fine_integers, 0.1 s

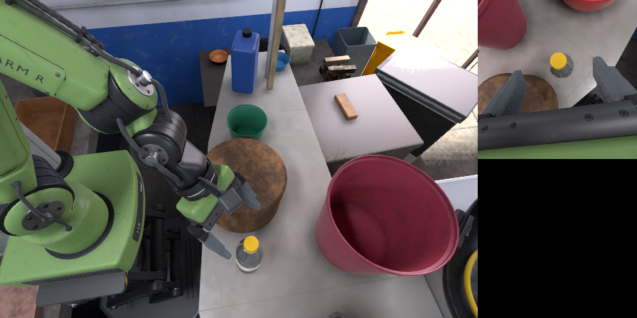R 357 -83 276, 42 -36 -83, -65 -76 0, 94. Camera 338 -219 750, 8 50 -86, 99 -15 0
35735,-8317,27588,26587,-9761,8004,9400

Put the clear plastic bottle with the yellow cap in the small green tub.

37334,-9650,23889,26584,-9767,7981,9400
